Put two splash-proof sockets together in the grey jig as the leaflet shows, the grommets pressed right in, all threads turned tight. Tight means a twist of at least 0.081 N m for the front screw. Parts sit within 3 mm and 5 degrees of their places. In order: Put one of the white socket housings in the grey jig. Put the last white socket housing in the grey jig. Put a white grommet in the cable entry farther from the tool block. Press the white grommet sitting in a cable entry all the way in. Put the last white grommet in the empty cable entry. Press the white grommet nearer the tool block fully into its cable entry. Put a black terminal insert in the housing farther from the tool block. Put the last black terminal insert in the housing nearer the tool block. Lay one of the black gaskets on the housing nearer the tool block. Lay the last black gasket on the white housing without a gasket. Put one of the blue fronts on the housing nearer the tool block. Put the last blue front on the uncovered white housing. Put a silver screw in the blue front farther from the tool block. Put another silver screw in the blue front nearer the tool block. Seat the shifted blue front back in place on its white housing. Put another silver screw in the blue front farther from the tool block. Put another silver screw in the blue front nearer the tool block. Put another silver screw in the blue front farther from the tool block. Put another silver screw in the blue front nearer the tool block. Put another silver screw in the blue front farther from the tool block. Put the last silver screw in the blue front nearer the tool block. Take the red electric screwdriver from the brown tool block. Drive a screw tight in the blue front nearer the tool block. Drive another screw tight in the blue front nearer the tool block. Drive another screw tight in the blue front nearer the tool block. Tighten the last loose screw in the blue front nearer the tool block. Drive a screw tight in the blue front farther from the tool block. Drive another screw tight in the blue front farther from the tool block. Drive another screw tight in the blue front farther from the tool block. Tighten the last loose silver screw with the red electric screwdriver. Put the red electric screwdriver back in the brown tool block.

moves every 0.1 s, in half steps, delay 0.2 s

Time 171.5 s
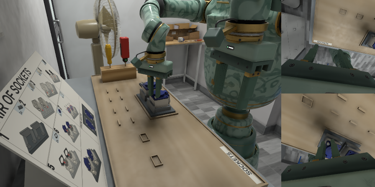C526 R509574400500600500417500556017e513502470 L547548338500600500469500595062e611506309

R503492605
R504498611
R504500613
R504500613e493496607
R504502611e499500610
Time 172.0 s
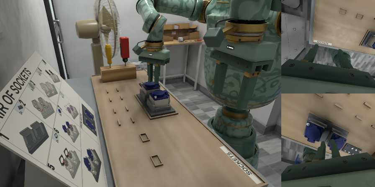C526 R510571426500600499417500556017e506497496 L547548338500600500469500595062e611507309

R505510605
R504526591
R503544564
R500562536
R499564514
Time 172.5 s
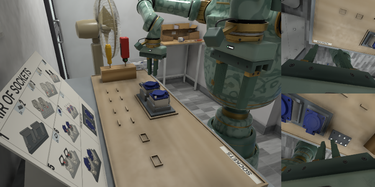C526 R511577451500600499417501556017e508499519 L547548338500600500469500595062e611507309

R501558504
R502540502
hold
R500502500
hold
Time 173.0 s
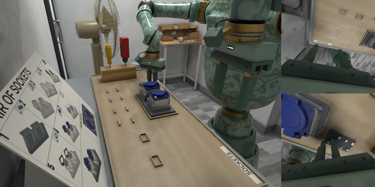C526 R511589453501600500417500556017e507506519 L547548338500600500469500595062e611507309

hold
R500514500
R500526500500500502500
R500520500
hold
hold
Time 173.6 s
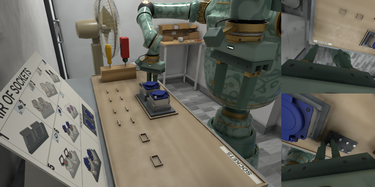C526 R511593452500600500417500556017e506508518 L547548338500600500469500595062e611507309

R500498500500500500482
hold
hold
hold
hold
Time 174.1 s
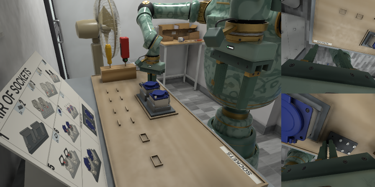C526 R511593452500600501417500556007e506508518 L547548338500600500469500595062e611507309

hold
R502476502
R502450500
R500428498
R498416490
R495414470
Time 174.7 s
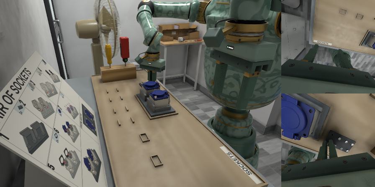C526 R511586452500600500417500556007e507503519 L547548338500600500469500595062e611507309

R489426451
R483452428
R478478412
R477496409
R478504412498500500500
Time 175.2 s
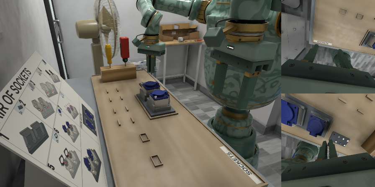C526 R508568440500600501417499556007e507494506 L547548338500600500469500595062e611507309

R483512430
R489518449
R493528475
R497532492
R498522500
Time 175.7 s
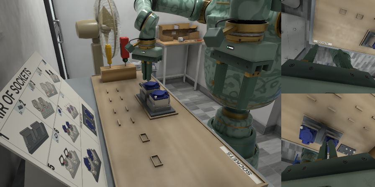C526 R503571421500600501417500556007e507498490 L547548338500600500469500595062e611507309

hold
R502500500
hold
hold
R500502502
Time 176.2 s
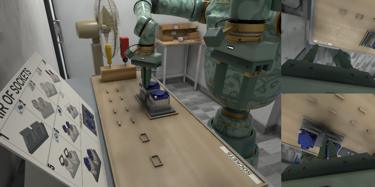C526 R503575421500600500417500556007e507500490 L547548338500600500469500595062e611507309

R502506500
R502510500
R500510500
R500508500
R500506500
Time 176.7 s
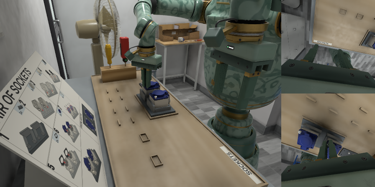C526 R503577421500600500417500556007e507501490 L547548338500600500469500595062e611507309

hold
hold
R500502500
R500498500
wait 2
R500500500
hold
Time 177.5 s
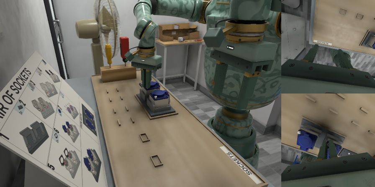C526 R503577421500600500417500556007e507501490 L547548338500600500469500595062e611507309

R500504500
R500506500
hold
hold
R500502500
R500498502
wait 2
R500500502
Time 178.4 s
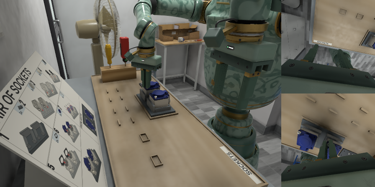C526 R503577421500600500417500556007e507501490 L547548338500600500469500595062e611507309

R500502502
R500504502
R500506502
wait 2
R502502502
R502498500
hold
R504498497
R504500497
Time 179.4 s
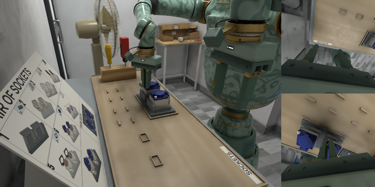C526 R503577421500600500417500556007e507501490 L547548338500600500469500595062e611507309

R502502500
R500504500
R500506500
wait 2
R500502502
R500498502
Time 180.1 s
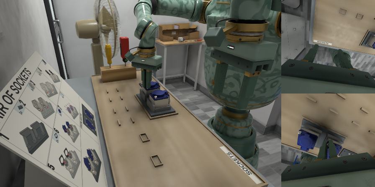C526 R503577421500600500417500556007e507501489 L547548338500600500469500595062e611507309

R498498500
hold
R500500500
R500502502
R500504502
R500506502
hold
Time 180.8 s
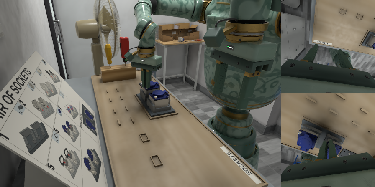C526 R503577421500600500417500556007e507501489 L547548338500600500469500595062e611507309

hold
R500502502
R500498502
R503498504
hold
R503500504
R502502502
R502504500
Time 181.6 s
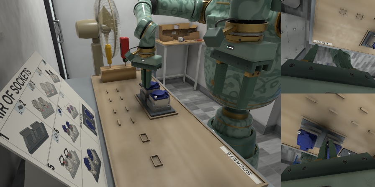C526 R503577421500600500417500556007e507501490 L547548338500600500469500595062e611507309

R502506500
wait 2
R502502502
R500498500
hold
R498498498
R498500498
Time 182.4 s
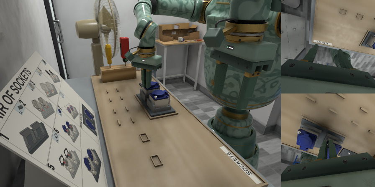C526 R503577421500600500417500556007e507501490 L547548338500600500469500595062e611507309

R500502500
R500504500
R500506500
hold
hold
R500502502
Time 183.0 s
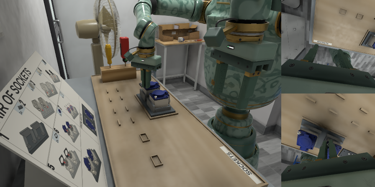C526 R503577421500600500417500556007e507501489 L547548338500600500469500595062e611507309

R500498502
hold
R503498504
R503500504
R502502502
R500504502
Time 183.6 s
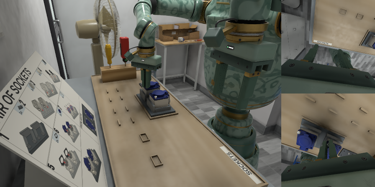C526 R503577421500600500417500556007e507501490 L547548338500600500469500595062e611507309

R500506500
hold
hold
R500502502
R502498502
R502498500
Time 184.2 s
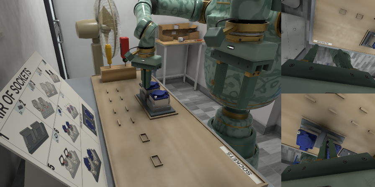C526 R503577421500600500417500556007e507501490 L547548338500600500469500595062e611507309

R504498497
R504500497
R502502500
R502504500
R500504500
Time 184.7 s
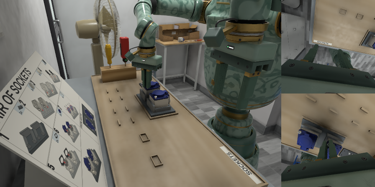C526 R503577421500600500417500556007e507501490 L547548338500600500469500595062e611507309

hold
R502500502
hold
hold
R502500502500500498510
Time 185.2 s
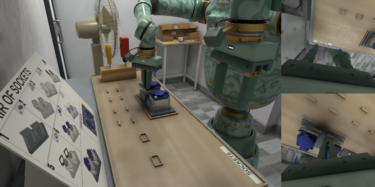C526 R503577421500600500417499556007e507501490 L547548338500600500469500595062e611507309

hold
hold
R500500500
R500492500
R502478500
R505470507500516502537
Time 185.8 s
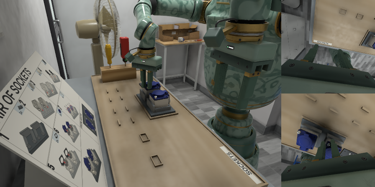C526 R503578421500600500417500556017e507501490 L547548338500600500469500595062e611507309

R510478521500544500500
R514488530500566500500e496504533
R516490534500572500500
R514490530500564500500
R512494524500550500500
